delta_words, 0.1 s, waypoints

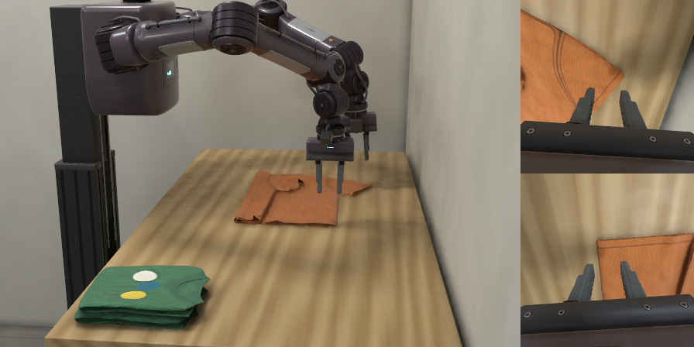R 161 502 1634, 0 100 0, -99 0 11, 36. L 270 501 1933, 9 100 -1, 99 -9 -11, 35. Base. Camera 1393, 0 27 96, 100 1 0

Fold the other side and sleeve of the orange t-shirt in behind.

R down 17 near 1 close 1 L right 3 down 17 near 1 tipaway 0 B501500500
